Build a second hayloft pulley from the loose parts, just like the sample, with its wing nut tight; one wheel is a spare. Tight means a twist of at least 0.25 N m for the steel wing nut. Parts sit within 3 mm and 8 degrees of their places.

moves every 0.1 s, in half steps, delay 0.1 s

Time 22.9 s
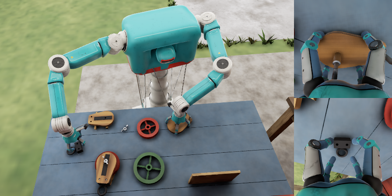C555 R396763365500600500471500404063t500462623i538500623m500538623r462500623e386685432 L539780399500600500520500598112t500563624i563500624m500437624r438500624e593704441

R490532499 Lt500501500i501500500m500499500r499500500
R488544499500504500500 Lt500502500i502500500m500498500r498500500
R490546499 Lt500503500i503500500m500497500r497500500
R496542501 Lt500503501i504500501m500497501r497500501
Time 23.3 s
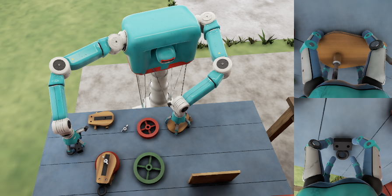C555 R394771365500600500469500405063t500462623i538500623m500538623r462500623e388689431 L539780399500600500520500598118t500566623i566500623m500434623r435500623e593704441

R498534501 L501494502t500508499i506500500m500494500r493500500
R499520502 L502478501t500508499r492500500
L500456500r495500499
R499498502498500499500 L499434502t500501500r499500500
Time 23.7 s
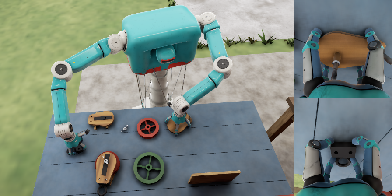C555 R394778364500600500469500405063t500462623i538500623m500538623r462500623e388692430 L539778399500600500520500598126t500574623i572500623m500428623r426500623e594702441

R499496502 L501426502t500498501r502500500
L499434502
L500448500
L499470502t500499500
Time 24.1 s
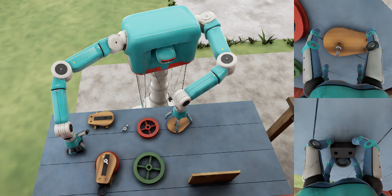C555 R394778364500600500469500405063t500462623i538500623m500538623r462500623e388692430 L539764399500600500520500598126t500573624i572500623m500428623r428500624e597694440

hold
hold
L500498500
Rt500504500i496500500m500496500r504500500 L504496501
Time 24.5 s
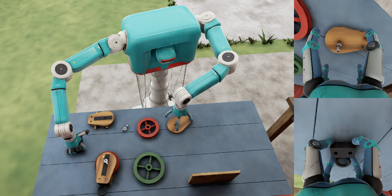C555 R394778364500600500469500405063t500462623i538500623m500538623r462500623e388692430 L539762399500600500520500598126t500572623i572500623m500428623r428500623e597693440

Rt500505500i495500500m500495500r505500500 L522486510500492500500
Rt500505500m500495500 L544476520500482500500
Rt500505500i495500500m500495500r505500500 L569468529500474500500
Rt500505500i495500500m500495500r505500500 L588464534500466500500
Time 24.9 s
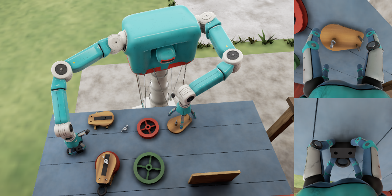C555 R394778364500600500469500405053t500467623i533500623m500533623r467500623e388692430 L548758403500600500508500600126t500572623i572500623m500428623r428500623e607690443

Rt500505500m500495500 L599466539502462501500
Rt500501500i495500500m500495500r505500500 L603472542502462501500
Rt500499500i495500500m500495500r504500500 L605478542501460498500
Ri501500500m500499500r505500500 L605484540501458498500
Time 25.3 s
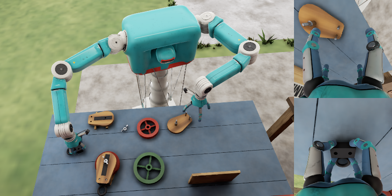C555 R394778364500600500469500405046t500469624i530500623m500529623r472500623e388692430 L570752411500600500479500598126t500572623i572500623m500428623r428500623e627685453

Rt500507498i492500498m500492498r507500498 L605490540502460501500
R499494502t500520493i475500489m500475489r524500489 L605496542502460501500
R503472505t500529485i461500476m500462476r536500477 L605500542500460500500
R508448508500494500500t500530483i459500472m500460471r539500472 L605504542500460500500e560488578
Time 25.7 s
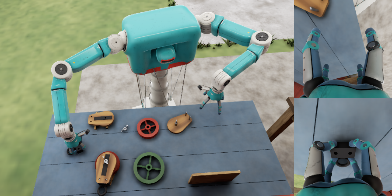C555 R394776365500600500469500405039t500473623i527500623m500526623r475500622e388691430 L593752420500600500451500587126t500572623i572500623m500428623r428500623e644683469

R531434523500480500500i460500473m500461472r538500473 L603506542500460500500e552486578
R557434542500464500500t500528484 L599508539502462501500
R576442555498452499500 L592512537502466499500
R585448562498444499500 L584512533501468498500
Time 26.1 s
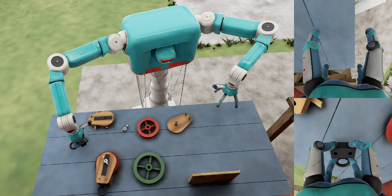C555 R405764372500600500492500400038t500473622i527500622m500525623r475500622e384682436 L614754428500600501429499570126t500572623i572500623m500428623r428500623e654681485

R588454565500442500500 L569512529500472500500
R589458563500442500500 L554508523500480500500
R594464558500440500500 L530504512500488500500
R599468555500438500500
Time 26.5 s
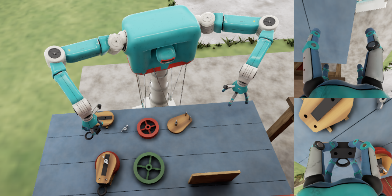C555 R425756385500600499536499407038t500473622i527500622m500525623r475500622e383677440 L626756433500600500419499558126t500572623i572500623m500428623r428500623e657681494

R601474549502436501500e518502472 L500498500
R604480544500436500500e525508459
R607486541500436500500
R608490539500436500500
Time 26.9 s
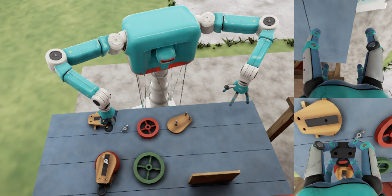C555 R447752395500600500574500433038t500473622i527500622m500525623r475500622e387679432 L626756432500600500418499558126t500572623i572500623m500428623r428500623e657681493

R611492535500436500500
R611494534501434498500
R611496534501434498500
R609496533500436500500i461501474r538501473e589524430
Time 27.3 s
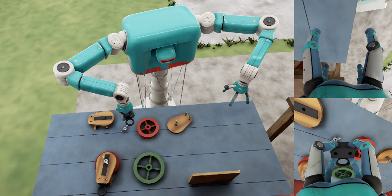C555 R471752402500600500597500476038t500473622i527500622m500525623r475500622e401687417 L626756432500600501418499558126t500572623i572500623m500428623r428500623e657681493

R611496534500436500500i461501474r538501473e596518434
R610494531501436498500i461501474m499461472r538501473
R610496529501436498500i461501474m499461472r538501473
R611496527498436499500i461502474m499461472r538501473
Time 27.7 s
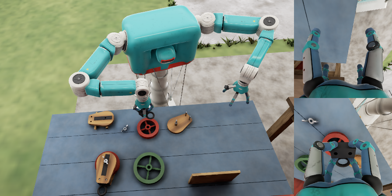C555 R495752408500600501597500524038t500473622i527500622m500525623r475500622e423691405 L626756432500600501418499558126t500572623i572500623m500428623r428500623e657681493

R614498522498436499500i461502474m499461472r538502473
R616500516501436498500i461502474m499461472r538502473
R615504510501436498500i461502474m499461472r538502473
R612504505499436498500i461502474m499461472r538502473
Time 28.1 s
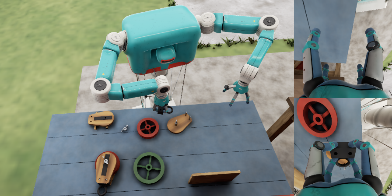C555 R520753411500600501575500566038t500473622i527500622m500525623r475500622e448694400 L626756432500600501418499558126t500572623i572500623m500428623r428500623e657681493

R614504501499438498500i461502474m499461472r538502473
R615506497499440498500i461502474m499461472r538502473
R609508494499442498500i461502474m499461472r538502473
R601508494501446498500t500527485i461502474m499461472r538502473e594502529
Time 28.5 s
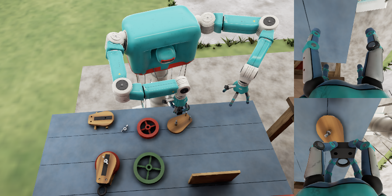C555 R544756411500600500538500592038t500473622i527500622m500525623r475500622e472696403 L626756432500600501418499558126t500572623i572500623m500428623r428500623e657681493

R574514495501460498500i461502474m499461472r538502473e574500526
R544520497499476498500i461502474m499461472r538502473e547508519
R519512499499490498500i461502474m499461472r538502473
Ri461502474m499461472r538502473 L499496502
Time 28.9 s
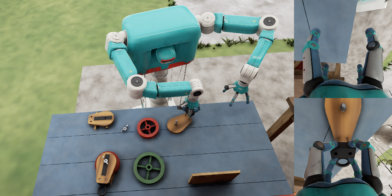C555 R555760410500600500518500598038t500473622i527500622m500525623r475500622e483697407 L626756432500600501418499558126t500572623i572500623m500428623r428500623e657681493

Ri461502474m499461472r538502473
R498496501i461503474m499461472r538503473
Ri461503474m499461472r538503473
Ri461503474m499461472r538503473
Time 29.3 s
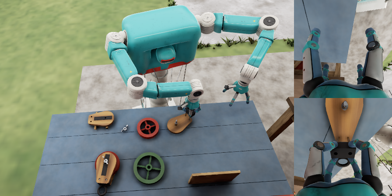C555 R555760410500600500518500598038t500473622i527500622m500525623r475500622e483697407 L626756433500600501418499558126t500572623i572500623m500428623r428500623e657681494

Ri461503474m499461472r538503473
Ri461503474m499461472r538503473
Ri461503474m499461472r538503473
Ri461503474m499461471r538503473
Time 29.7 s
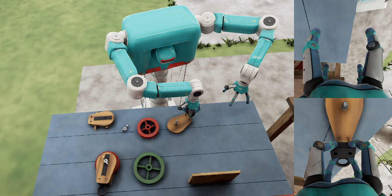C555 R555760410500600500518500598038t500473622i527500622m500525623r475500622e483697407 L626756433500600501418499558126t500572623i572500623m500428623r428500623e657681494

Ri461503474m499461471r538503473
Ri461503474m499461471r539503473
R496500501i461503474m499461471r539503473
R492510500502502501500i461503474m499461471r539503473
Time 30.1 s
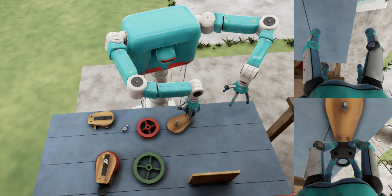C555 R555760410500600500518500598038t500473622i527500622m500525623r475500622e483698407 L626756433500600501418499558126t500572623i572500623m500428623r428500623e657681494

R492516500i461503474m499461471r539503473
R496512501501502498500i461503474m499460471r539503473
R498508501i461503474m499460471r539503473
R498508501i461503474m499460471r539503473
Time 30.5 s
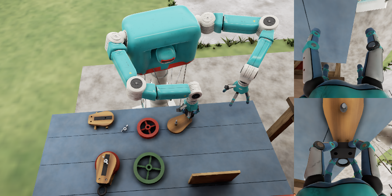C555 R554764410501600501520499598038t500473622i527500622m500525623r475500622e482700407 L626756433500600501418499558126t500572623i572500623m500428623r428500623e657681493

R499506502i461503474m499460471r539503473
Ri461503474m499461471r539503473
R499496502i461503474m499461471r539503473
Ri461503474m499460471r539503473
